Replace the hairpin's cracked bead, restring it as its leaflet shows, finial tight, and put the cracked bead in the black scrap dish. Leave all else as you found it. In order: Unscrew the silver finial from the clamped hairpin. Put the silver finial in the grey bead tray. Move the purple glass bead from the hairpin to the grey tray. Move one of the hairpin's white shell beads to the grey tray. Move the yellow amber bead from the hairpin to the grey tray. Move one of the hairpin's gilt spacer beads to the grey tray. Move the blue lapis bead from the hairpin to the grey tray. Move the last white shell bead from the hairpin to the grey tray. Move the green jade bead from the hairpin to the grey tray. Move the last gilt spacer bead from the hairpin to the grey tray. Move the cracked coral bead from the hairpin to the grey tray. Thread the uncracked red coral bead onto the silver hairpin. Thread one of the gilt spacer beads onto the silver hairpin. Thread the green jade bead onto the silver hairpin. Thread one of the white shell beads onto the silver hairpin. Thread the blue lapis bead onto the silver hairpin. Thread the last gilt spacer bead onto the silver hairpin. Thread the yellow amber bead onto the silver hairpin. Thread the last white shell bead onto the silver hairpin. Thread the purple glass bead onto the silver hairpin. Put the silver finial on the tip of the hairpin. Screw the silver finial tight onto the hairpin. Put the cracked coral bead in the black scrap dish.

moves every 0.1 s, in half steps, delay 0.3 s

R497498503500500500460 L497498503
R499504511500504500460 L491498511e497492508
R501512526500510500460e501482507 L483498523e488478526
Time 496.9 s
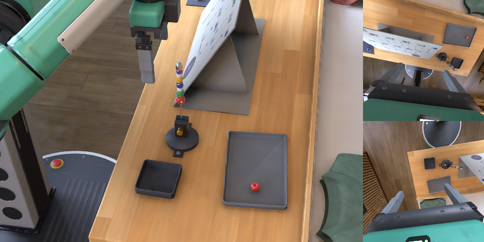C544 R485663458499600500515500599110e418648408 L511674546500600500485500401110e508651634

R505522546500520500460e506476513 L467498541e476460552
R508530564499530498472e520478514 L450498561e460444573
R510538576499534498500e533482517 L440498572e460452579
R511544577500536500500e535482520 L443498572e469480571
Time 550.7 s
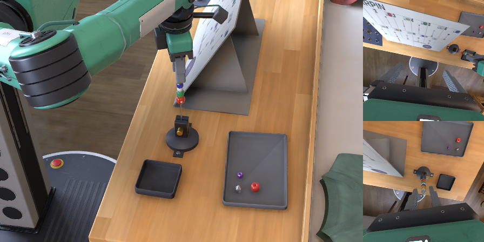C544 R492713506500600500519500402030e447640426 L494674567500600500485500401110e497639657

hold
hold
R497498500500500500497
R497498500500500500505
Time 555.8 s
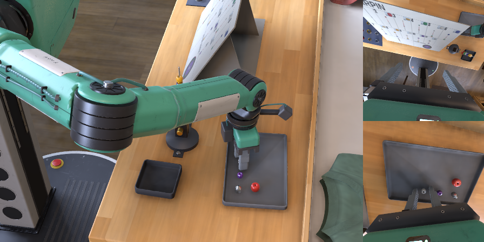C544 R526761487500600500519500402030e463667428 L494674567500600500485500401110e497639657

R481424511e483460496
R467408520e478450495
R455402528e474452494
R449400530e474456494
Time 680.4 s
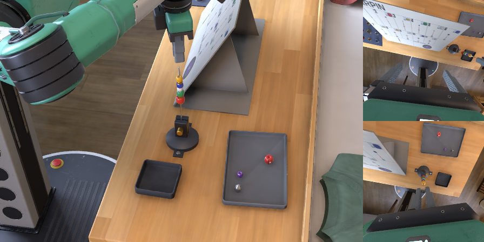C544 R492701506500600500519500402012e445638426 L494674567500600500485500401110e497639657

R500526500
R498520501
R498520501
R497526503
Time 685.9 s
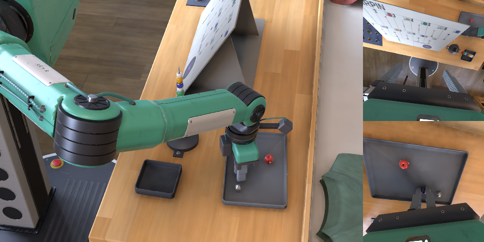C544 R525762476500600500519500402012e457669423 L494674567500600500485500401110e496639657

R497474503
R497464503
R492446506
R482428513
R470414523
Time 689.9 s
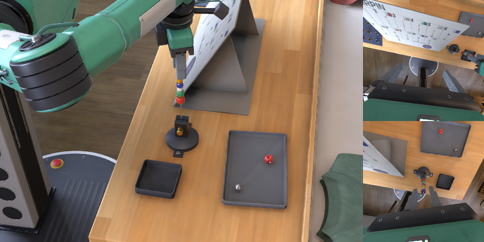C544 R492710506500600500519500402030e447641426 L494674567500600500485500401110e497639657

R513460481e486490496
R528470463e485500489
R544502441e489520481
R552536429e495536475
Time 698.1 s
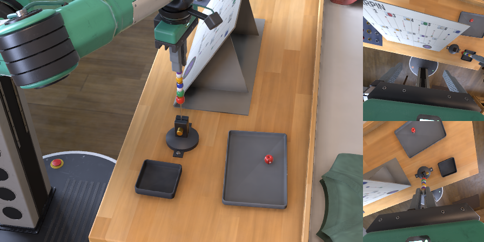C544 R492707506500600500441500419013e443630430 L494674567500600500485500401110e497639657

R497502503500604500500e490464525
R497502503502598499500
R497502503503564500500
hold
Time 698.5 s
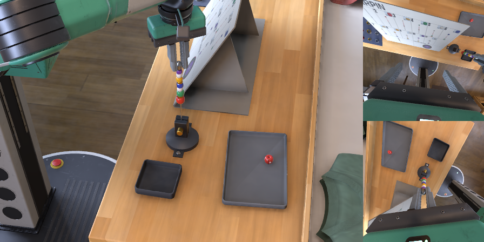C544 R492707506500600500401500484013e440622434 L494674567500600500485500401110e497639657

R498502501500504500500
hold
R498502501500500500512
hold
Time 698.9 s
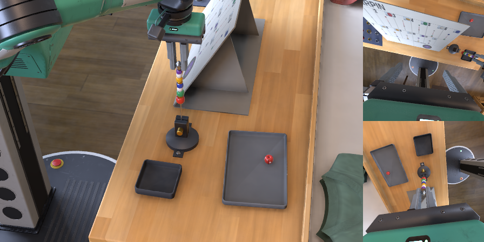C544 R492707506500600500402500521013e439620436 L494674567500600500485500401110e497639657

hold
hold
R496496501500492500500
R497498503500454500500
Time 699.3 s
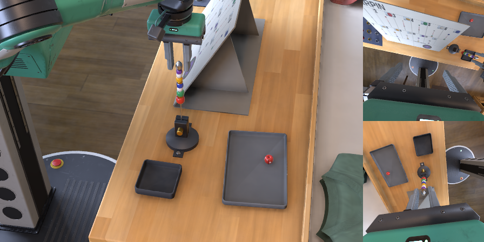C544 R492708506500600500402500522025e439620436 L494674567500600500485500401110e497639657

R498498501499412498500e515528484
R500500500499392498500
R497498500497388500500
R497498500497388500500
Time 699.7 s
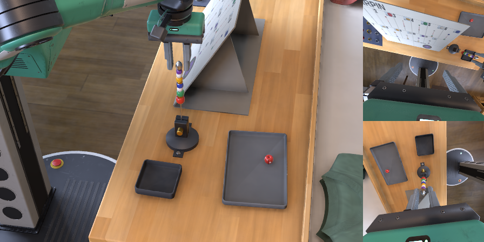C544 R492707506500600500400500499025e440623434 L494674567500600500485500401110e497639658

R498498501500388500500e514534483
R498500501500388500500
R497500500499388498500
R497498500499390498500e512534487
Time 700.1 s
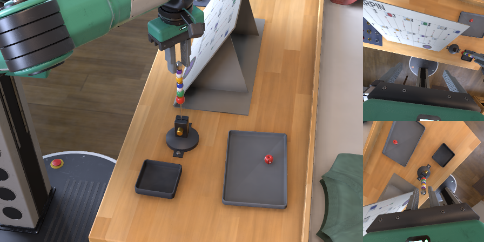C544 R492707506500600500434500425025e443631429 L494674567500600500485500401110e497639658

R498498501498390501500
R498498501498388501500e515526495
R497500503500388500500
R497498503499388498500
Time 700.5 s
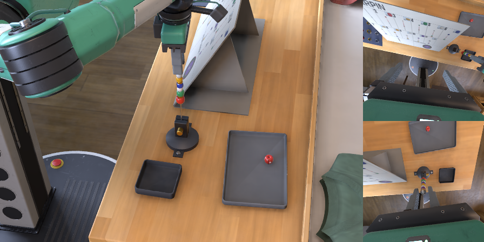C544 R492707506500600500510500401025e446638426 L494674567500600500485500401110e497639658

R498498501499388498500e512526492
R498498501500388500500
R497500500498388501500
R497500500497388500500e510524497
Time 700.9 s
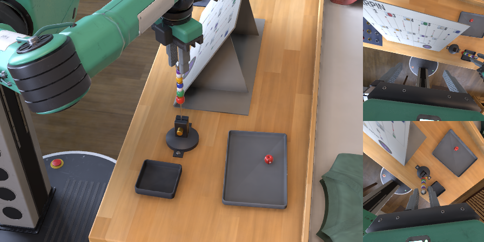C544 R492707506500600500581500441025e448644425 L494674567500600500485500401110e497639657

R498498501500388500500
R497498503500388500500e509522498
R498498501500388500500
R498498501497388500500
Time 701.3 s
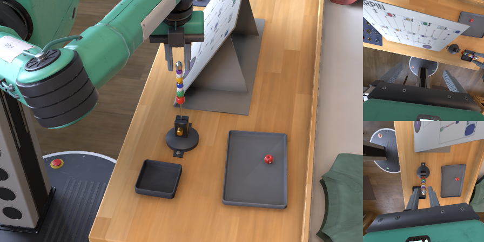C544 R492707506500600500598500520025e449649423 L494674567500600500485500401110e497639657

R498500501497388500500e511518501
R498500501498388501500
R498498501500388500500
R497498500500388500500e507520499
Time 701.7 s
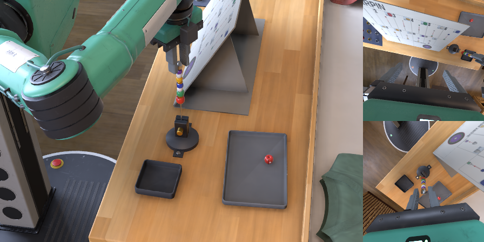C544 R492707506500600500551500586025e451654423 L494674567500600500485500401110e497639657

R497498500499388498500
R497498503499388498500
R497498503498396501500e511522501
R498498501498434501500
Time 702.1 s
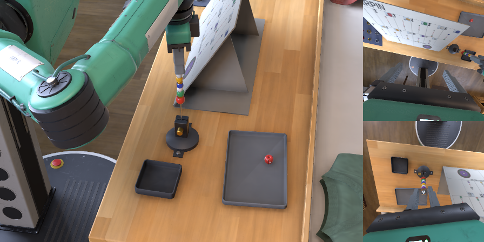C544 R492707506500600500471500596025e452658422 L494674567500600500485500401110e497639657

hold
hold
R496498501500500500475
hold
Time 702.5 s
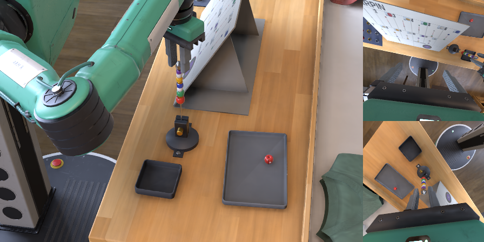C544 R492707506500600500422500562025e454661422 L494674567500600500485500401110e497639657

R498500501
hold
R498500501499508498500
R498500501500546500500
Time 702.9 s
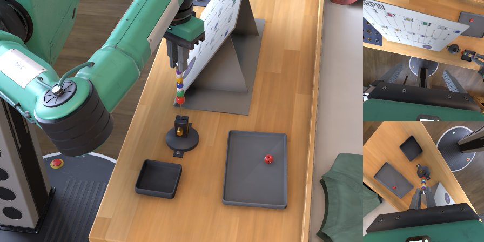C544 R492707506500600500421500562013e454661422 L494674567500600500485500401110e497639657

R498500501500588500500e496482501
R498500501502608499500
R498500501502612499500e493482501
R498500501500612500500
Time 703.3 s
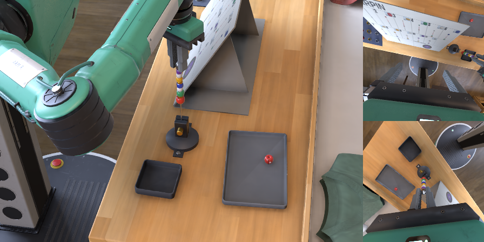C544 R492707506500600500438500578013e453659422 L494674567500600500485500401110e497639657

R498500501500612500500e495478504
R498500501502612499500
R498500501502612499500e493478504
R500500500503612500500
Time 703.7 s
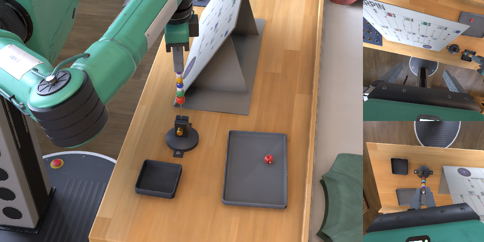C544 R492707506500600499516501599013e452654423 L494674567500600500485500401110e497639657

R500500500503612500500e493480504
R499500498502612499500
R499500498500612500500e492476506
R497498500500612500500
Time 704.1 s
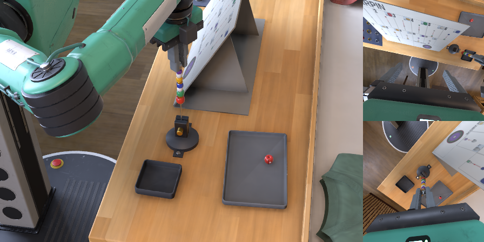C544 R492707506500600500584500555013e450650423 L494674567500600500485500401110e497639657

R497498500500612500500
R497498500500612500500e494474508
R497498500500612500500
R497498500500612500500
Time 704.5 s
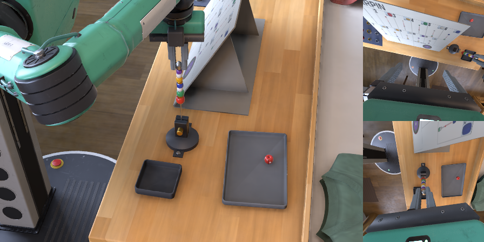C544 R492707506500600500597500475013e448645424 L494674567500600500485500401110e497639657

R497498500500610500500e492472512
R497498500500612500500
R497498500500612500500
R496498501500612500500e492468515
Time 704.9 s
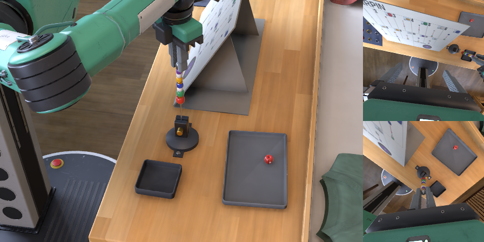C544 R492707506500600500547500412013e446639426 L494674567500600500485500401110e497639657

R497498503502612499500
R497498503502612499500
R497498503500612500500e490464519
R497498503501610502500
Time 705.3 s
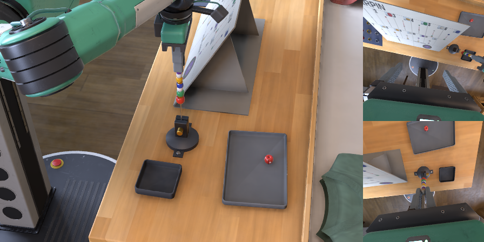C544 R492707506500600500466500406013e444632429 L494674567500600500485500401110e497639657

R497498503503610500500
R497498503502612499500e488462526
R497498503500604500500
R498498504500566500500
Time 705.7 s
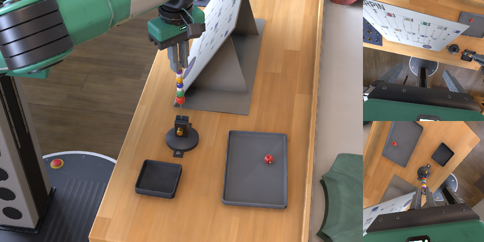C544 R492707506500600500408500462013e441625432 L494674567500600500485500401110e497639657

R498498504500524500500
hold
hold
R498498504500498500512
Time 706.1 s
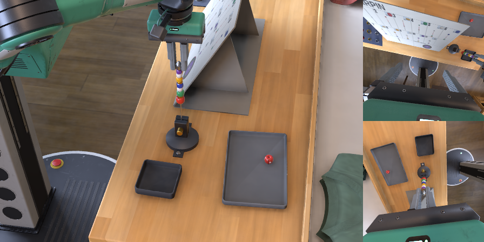C544 R492707506500600499402500521013e439620436 L494674567500600500485500401110e497639657

hold
R498498501
hold
R497498500502492499500
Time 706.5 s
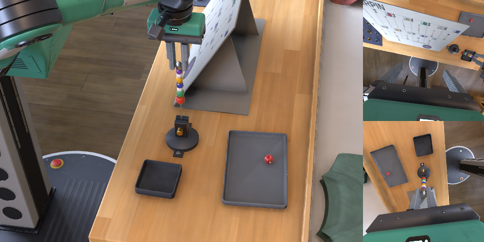C544 R492707506500600500402500522025e439620437 L494674567500600500485500401110e497639657

R498498501500454500500
R498498501500412500500
R500500500500392500500e517538477
R497500500499390498500
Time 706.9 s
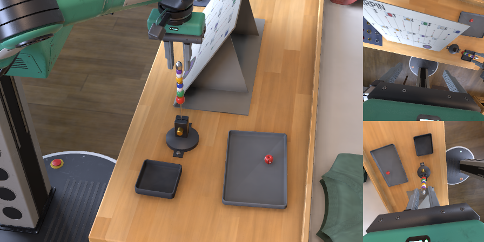C544 R492707506500600500401500515025e440622435 L494674567500600500485500401110e497639658

R497498500499388498500
R497498500497388500500
R498500501497390500500e515532487
R498500501500388500500
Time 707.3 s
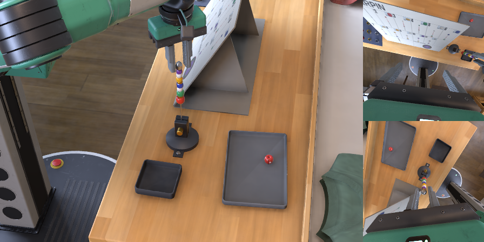C544 R492707506500600500420500441025e442630430 L494674567500600500485500401110e497639657

R496498501500388500500e511530488
R497498500500388500500
R498498501499388498500
R498500501499388498500e513528494
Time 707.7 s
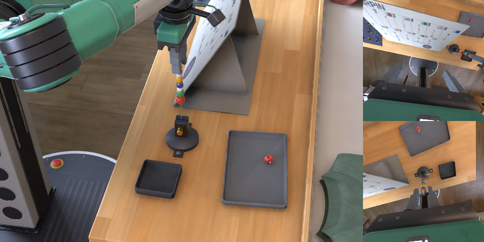C544 R492707506500600500490500400025e445637427 L494674567500600500485500401110e497639657

R498500501497388500500
R498498501498390501500
R497498503500388500500e510526494
R497500500500388500500
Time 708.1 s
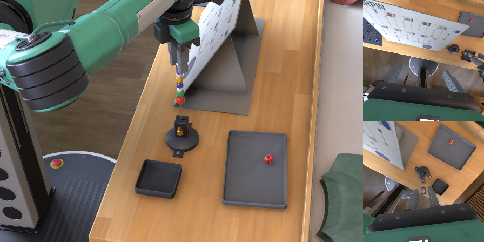C544 R492707506500600500567500426025e447642425 L494674567500600500485500401110e497639657

R497498500500388500500
R498498501498388501500e512526495
R498500501499388498500
R497500503499388498500e509520498
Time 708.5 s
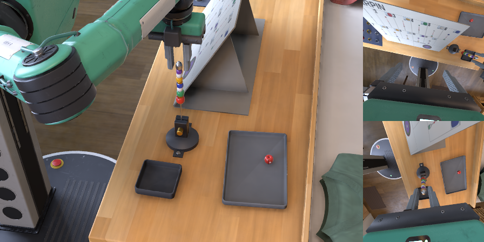C544 R492707506500600500600500499025e449648423 L494674567500600500485500401110e497639657

R497498500498388501500
R498498501498388501500e510520499
R498500501500390500500
R497498503499388498500
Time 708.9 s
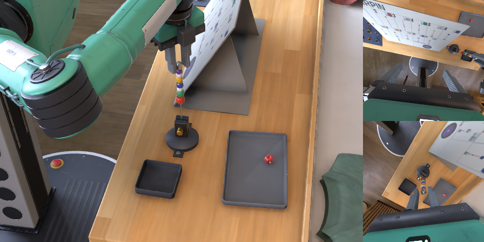C544 R492707506500600500568500574025e451653423 L494674567500600500485500401110e497639657

R496498501499388498500e510518502
R498500501497388500500
R498498501498388501500
R498498501498396501500e508518501
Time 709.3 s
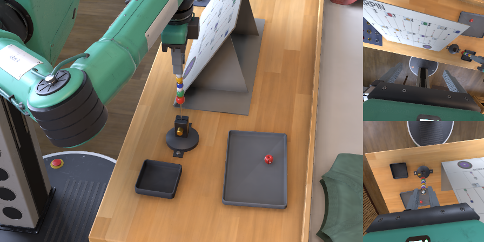C544 R492707506500600500491500600025e452657422 L494674567500600500485500401110e497639657

R498498501500434500500
hold
R496500501500496500500
R497500500500500500476
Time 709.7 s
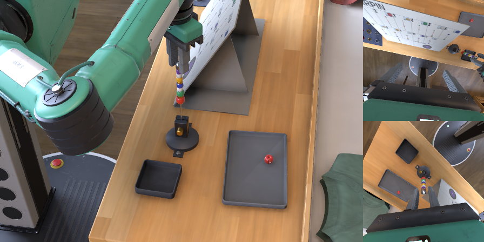C544 R492707506500600500424500565025e454661422 L494674567500600500485500401110e497639657

R498498501
hold
hold
R498498501499508498500
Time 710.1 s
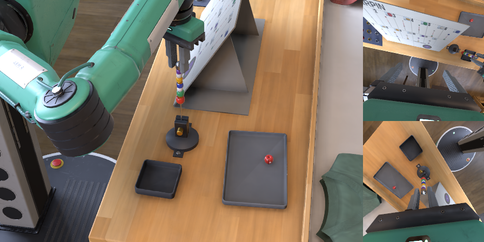C544 R492707506500600500421500562013e454661422 L494674567500600500485500401110e497639657

R498498501499546498500
R498498501500588500500e496484501
R498498501502608499500
R498498501502612499500e494480502
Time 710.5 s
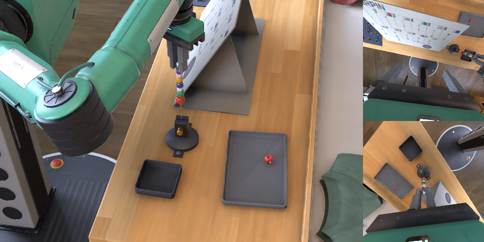C544 R492707506500600500431500572013e454660422 L494674567500600500485500401110e497639657

R498498501500610500500
R498498501500612500500e495478504
R500498500502612499500
R500498500502612499500e493480504
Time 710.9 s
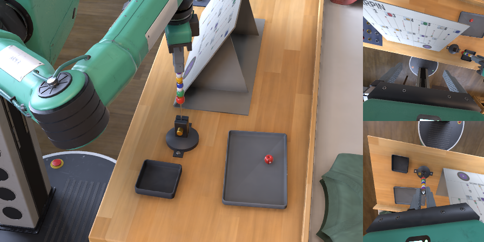C544 R492707506500600500505500600013e452656422 L494674567500600500485500401110e497639657

R500498500502612499500
R500498500502612499500e493478504
R500498500502612499500
R499498498502612499500e491476505
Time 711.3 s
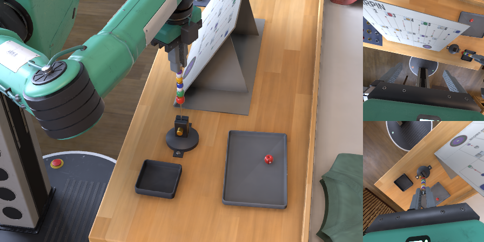C544 R492707506500600500577500563013e451652423 L494674567500600500485500401110e497639657

R499498498502612499500
R497498500500612500500
R497498500500612500500e494474508
R497496500502612499500
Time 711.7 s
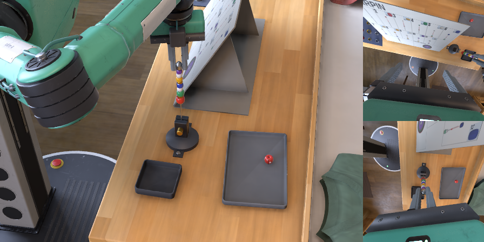C544 R492707506500600500599500485013e449646424 L494674567500600500485500401110e497639657

R497496500500612500500e492472509
R497496500500612500500
R497496500500612500500e492472512
R497496500500610500500
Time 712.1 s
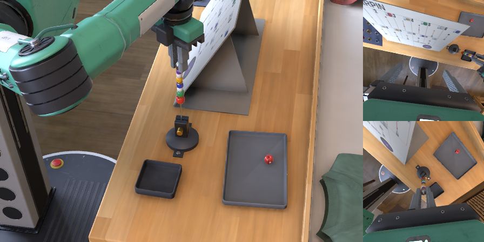C544 R492707506500600500556500417013e447641425 L494674567500600500485500401110e497639658

R496496501500610500500e490470513
R496496501502612499500
R497496503502612499500e490466516
R497496503501612502500
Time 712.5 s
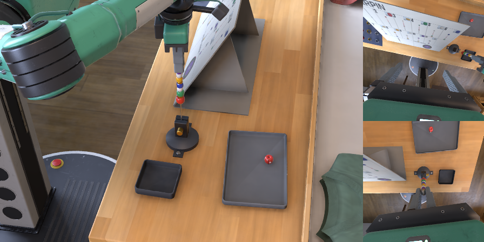C544 R492707506500600500476500403013e445635428 L494674567500600500485500401110e497639657

R497496503501612502500e491466521
R497496503502612499500
R497496503502612499500e487462524
R497496503503604500500
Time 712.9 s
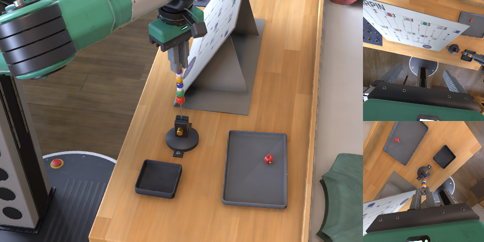C544 R492707506500600500412500453013e442628431 L494674567500600500485500401110e497639657

R498496504500566500500
R498496504500524500500
hold
hold
